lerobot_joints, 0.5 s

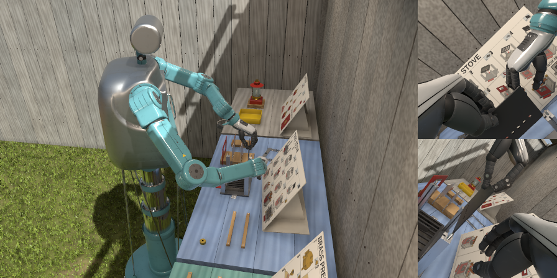R joints 30 38 -42 78 96 -41 -63, 495 -172 141, 17 30 -94, 47 81 34, 20, tips 15 29 125, 23 65 126, 6 64 126. L joints 65 12 -88 96 23 -70 72, 466 -63 226, 10 -6 -99, -93 35 -12, 0, tips 15 -42 124, 22 -53 125, 6 -52 124. Torso joints 479. Base. Camera 107 -1424 1073, 11 86 -50, 99 -14 -3
{"right_j1.pos": 30.2, "right_j2.pos": 38.2, "right_j3.pos": -42.4, "right_j4.pos": 78.2, "right_j5.pos": 96.3, "right_j6.pos": -41.4, "right_j7.pos": -62.7, "right_grip.pos": 21, "right_thumb_x.pos": 15.1, "right_thumb_y.pos": 29.4, "right_thumb_z.pos": 124.8, "right_index_x.pos": 23.4, "right_index_y.pos": 64.7, "right_index_z.pos": 125.8, "right_middle_x.pos": 6.2, "right_middle_y.pos": 64.2, "right_middle_z.pos": 125.7, "left_j1.pos": 65.1, "left_j2.pos": 11.7, "left_j3.pos": -88.5, "left_j4.pos": 96.0, "left_j5.pos": 23.2, "left_j6.pos": -70.3, "left_j7.pos": 72.0, "left_grip.pos": 0, "left_thumb_x.pos": 15.4, "left_thumb_y.pos": -42.1, "left_thumb_z.pos": 123.6, "left_index_x.pos": 22.4, "left_index_y.pos": -52.9, "left_index_z.pos": 124.8, "left_middle_x.pos": 6.4, "left_middle_y.pos": -52.0, "left_middle_z.pos": 124.4, "t1.pos": 479.3, "forward.pos": 0.0, "left.pos": 0.0, "turn_left.pos": 0.0}

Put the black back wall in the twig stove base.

{"right_j1.pos": 30.3, "right_j2.pos": 38.1, "right_j3.pos": -42.4, "right_j4.pos": 78.0, "right_j5.pos": 96.4, "right_j6.pos": -41.5, "right_j7.pos": -62.9, "right_grip.pos": 21, "right_thumb_x.pos": 15.2, "right_thumb_y.pos": 28.4, "right_thumb_z.pos": 124.8, "right_index_x.pos": 23.4, "right_index_y.pos": 64.8, "right_index_z.pos": 125.8, "right_middle_x.pos": 6.2, "right_middle_y.pos": 64.2, "right_middle_z.pos": 125.7, "left_j1.pos": 64.0, "left_j2.pos": 11.6, "left_j3.pos": -88.8, "left_j4.pos": 94.7, "left_j5.pos": 22.2, "left_j6.pos": -68.7, "left_j7.pos": 72.1, "left_grip.pos": 0, "left_thumb_x.pos": 21.2, "left_thumb_y.pos": -79.4, "left_thumb_z.pos": 100.3, "left_index_x.pos": 18.9, "left_index_y.pos": -32.4, "left_index_z.pos": 113.8, "left_middle_x.pos": 4.3, "left_middle_y.pos": -32.4, "left_middle_z.pos": 111.1, "t1.pos": 479.3, "forward.pos": -0.1, "left.pos": 0.0, "turn_left.pos": 0.0}
